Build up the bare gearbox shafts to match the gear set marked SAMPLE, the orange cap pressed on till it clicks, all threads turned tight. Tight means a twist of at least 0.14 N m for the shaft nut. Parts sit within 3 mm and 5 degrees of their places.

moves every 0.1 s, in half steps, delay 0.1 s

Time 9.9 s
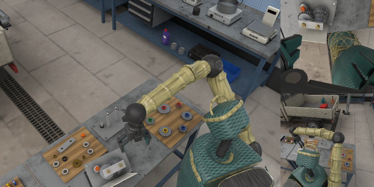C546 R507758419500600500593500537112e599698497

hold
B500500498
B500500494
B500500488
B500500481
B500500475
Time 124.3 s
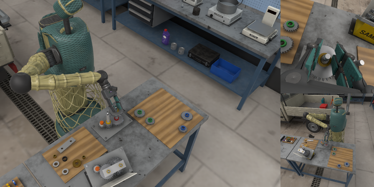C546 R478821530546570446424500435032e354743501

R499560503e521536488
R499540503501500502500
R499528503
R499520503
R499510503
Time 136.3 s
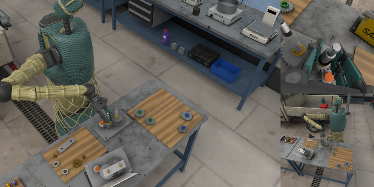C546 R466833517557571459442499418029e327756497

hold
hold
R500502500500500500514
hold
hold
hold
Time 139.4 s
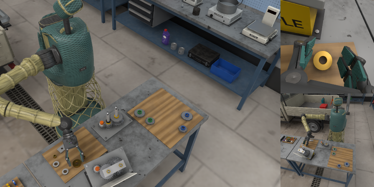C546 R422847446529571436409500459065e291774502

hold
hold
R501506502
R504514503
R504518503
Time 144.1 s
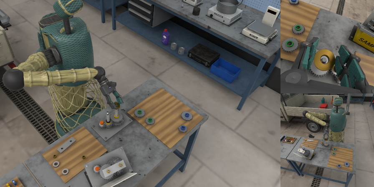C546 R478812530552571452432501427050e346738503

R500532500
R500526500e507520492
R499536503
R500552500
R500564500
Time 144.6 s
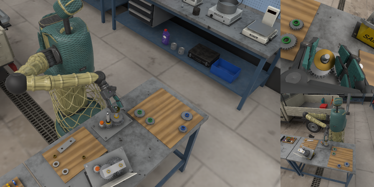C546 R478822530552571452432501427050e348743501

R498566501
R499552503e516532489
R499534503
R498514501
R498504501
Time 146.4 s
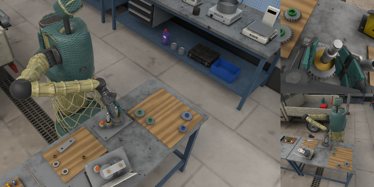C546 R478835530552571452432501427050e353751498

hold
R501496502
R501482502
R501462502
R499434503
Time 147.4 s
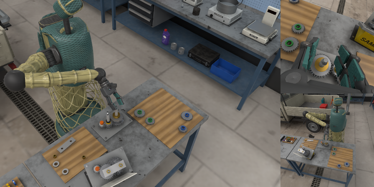C546 R480811530552571453432501427050e347738503

R597516505498490501500e580508504
R596544504498488501500
R594558505499486498500
R594562505499486498500
R592564506499486498500e580548499
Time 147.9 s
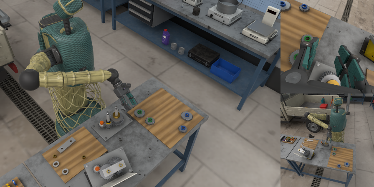C546 R504815531556571457439500421050e368740505

R591566507499486498500e577554498
R587568504499486498500
R585568505499486498500
R578572504499488498500
R564570503499492498500e556554506
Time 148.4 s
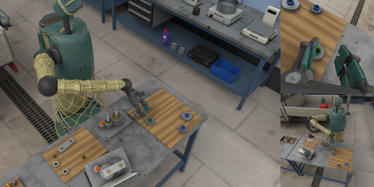C546 R528832532560571464450500414050e389752506

R539560501499494498500
R517542502
R505520502
hold
hold
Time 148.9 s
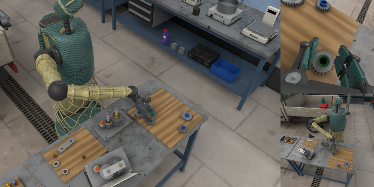C546 R538845532562571467453499411050e398761507

R498502501
hold
hold
R500504500
R500510500
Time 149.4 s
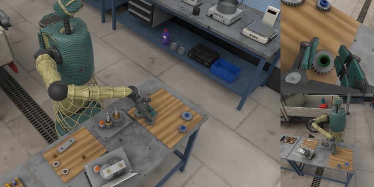C546 R538845533563571467454500411050e398761507

R500516500
R500516500
R500512500
hold
R500500500
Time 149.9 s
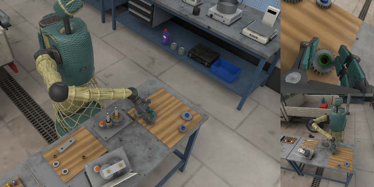C546 R538849532563571467454500411050e399763507

R500498500500500500470
hold
hold
hold
hold
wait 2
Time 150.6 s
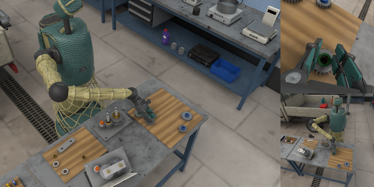C546 R538849532563571467454500411032e399763507

hold
R500500500
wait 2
R497484499
R492466498
R477442497e467468493
R458424494e448458490
R444414490e432448490
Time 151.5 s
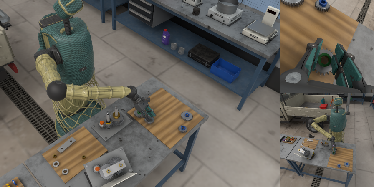C546 R536842532563571467454500411032e396759506

R438414487e426448491
R433414487
R430418486
R429420487
R425422485e408466494
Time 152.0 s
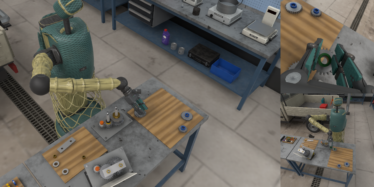C546 R519821528563571467454500411032e375746504

R420428483
R414438482500498500500
R410448482
R402460481e390498495
R399476479e389514493
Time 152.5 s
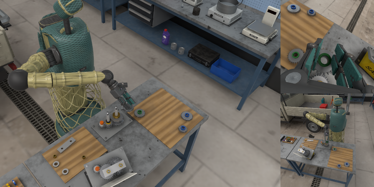C546 R499805524563570467454500411032e349738503

R398490477
R401500479
R413506484
R439514488
R464518493
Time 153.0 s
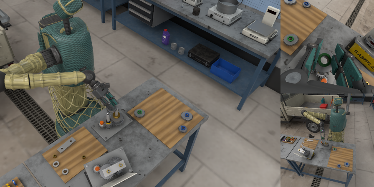C546 R471801519563570467455500411032e320743503

R485512497
R496504500
hold
hold
R501512502e503512494
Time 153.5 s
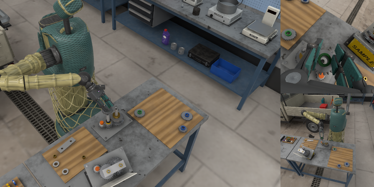C546 R466804517563571467454499411032e315745503

R501526502
R502538499
R502538499
R501530502
R500522504
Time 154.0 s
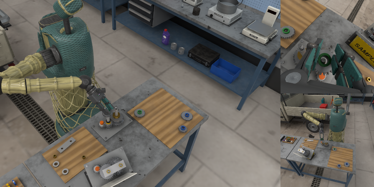C546 R466812517563571467454500411032e316749501

R499528503
R499540503
R500552500e509532488
R500556500
R500546500
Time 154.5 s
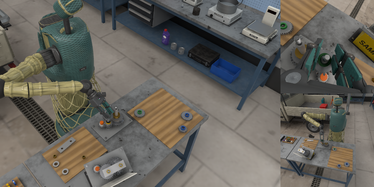C546 R466822517563571467454500411032e318754499

R500530500
R501512502
hold
hold
R500502500500500500513
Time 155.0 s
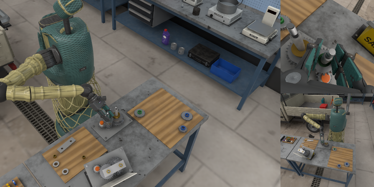C546 R466829517563570467454500411032e320757497

hold
hold
hold
R501490502
R501476502
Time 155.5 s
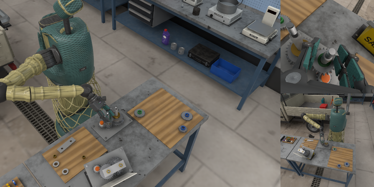C546 R466829517563570467454500411045e320758497

R504454503
R507428505
R522416515500502500505
R543418528e544448512
R566442541e574454509
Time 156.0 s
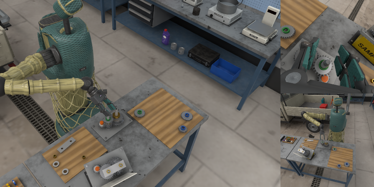C546 R469813519563570467454500411050e320749500

R582474548e600462506
R587504552e613474506
R584526552500502500500e617488504
R581542551e617502504
R581550551e613510506
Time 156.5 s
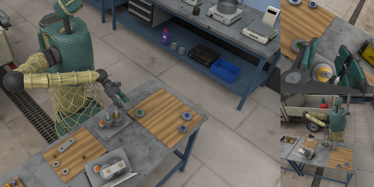C546 R491811532562571466453500412050e346740502

R577554548e610518508
R573558549500502500500e606524509
R570562543e603530511
R567570543e598538512
R556574535e586544511
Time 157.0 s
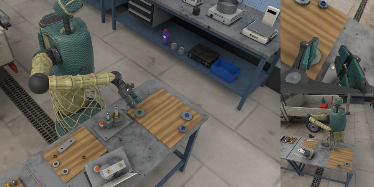C546 R511827545561571466452500412050e376745504

R541580525e567550506
R525574516e547548501
R510554506
R501532502
hold
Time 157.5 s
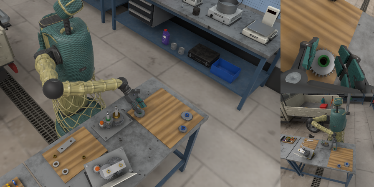C546 R519844550561571466452500412050e392756506

hold
R500500500500502500500
hold
hold
R500506500
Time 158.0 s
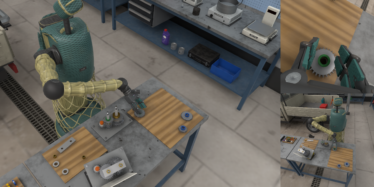C546 R519845550561571465451500413050e393757506

R500514500
R500518500
R502516499
hold
R500502500
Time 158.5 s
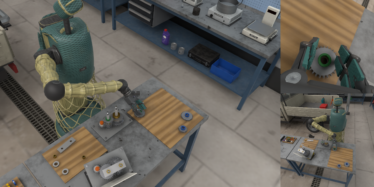C546 R519849550561571465451500413050e394759505

R498500501500500500470
hold
hold
hold
hold
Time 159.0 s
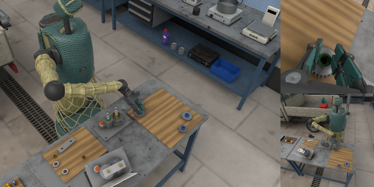C546 R519849550561571466451500413031e394759505

hold
hold
hold
R499484498
R494466497
R482442492499498498500e462468494
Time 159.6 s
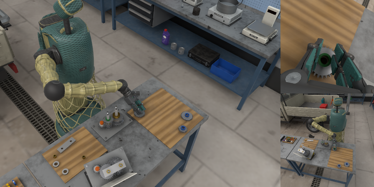C546 R519849550561571466451500413030e393759505

R467424486500494500500e440458490
R454410480500492500500e421450489
R448410476500490500500e408446492
R445412476500490500500e405452494
R444412474500490500500
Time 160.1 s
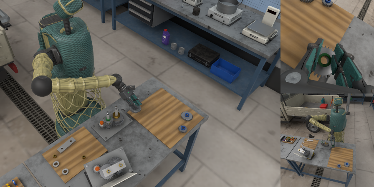C546 R511831546563571468455500411030e377747504

R441414473500490500500
R439416472500488500500
R435420470500490500500e394480499
R432428469500490500500
R428454465500490500500
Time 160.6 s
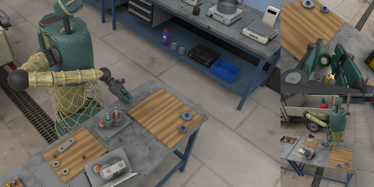C546 R494807538566571475465500406030e349738503

R430480466500492500500
R448504476
R473516488500498500500
R491514496
hold
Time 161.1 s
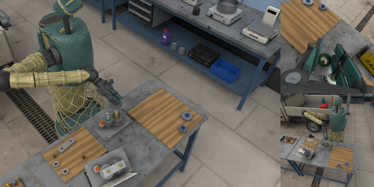C546 R479803531567571479470500404030e329741502

hold
hold
R503516501500496500500e503516494
R504532503500494500500e505526488
R503540501500496500500
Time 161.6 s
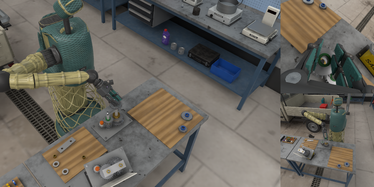C546 R479805530567571480472500404030e328742502

R500534500500498500500
R499530503
R499526503
R499538503
R500554500
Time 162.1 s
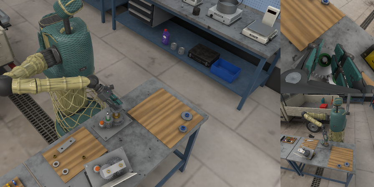C546 R479815530568571481474500404030e330747499

R500550500
R500538500e506526490
R500528500
R500524500
hold
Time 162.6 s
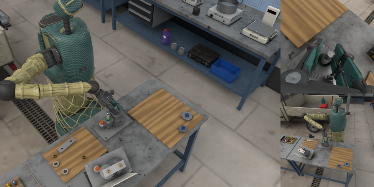C546 R479827530568571481473500404030e333754497

R500502500
hold
hold
R500498500
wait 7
R500500500500500500515
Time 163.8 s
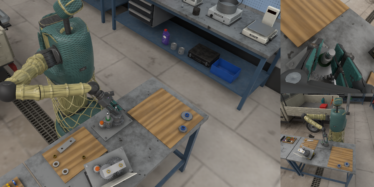C546 R479829530568571481474500404030e333755496

hold
hold
hold
R501496502
R506486499
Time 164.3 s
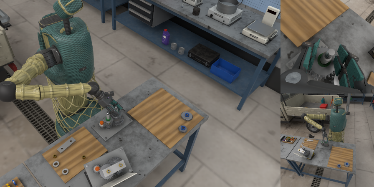C546 R479829530568571481474500404045e333755496

R518474495500500500505
R541466484500502500500
R567464472500504500500
R585470464500506500500e570480507
R592474460500506500500e579488506
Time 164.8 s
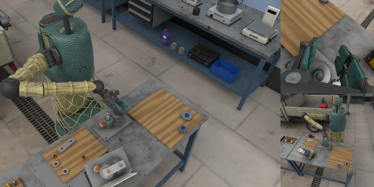C546 R490821526567571480472500404050e339750498

R594480459500506500500e582492507
R598486462499506498500e585496510
R601494467499506498500e592500513
R603500475499506498500e593504515
R602504482499508498500e597510517
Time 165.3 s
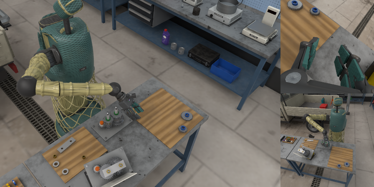C546 R513818516566571477467500406050e362747500

R603512488499508498500e600516520
R604518493497506499500e600518524
R603522495497506499500e602522528
R603524500499508498500e600528531
R600530503499508498500e599532534
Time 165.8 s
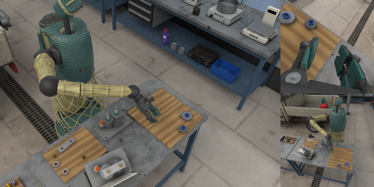C546 R544822513564571473461500408050e389751506

R600532506499508498500e598534539
R600534511499506498500e598538544
R598536512499506498500e594544546
R600534511499506498500e595546552
R600536511499508498500e596548561
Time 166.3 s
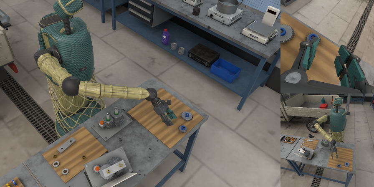C546 R571830515563571469456500410050e415761517

R597540510499508498500e593556565
R585544510497506499500e581560563
R571548508e569558558
R546544504499504498500e545548539
R522534502
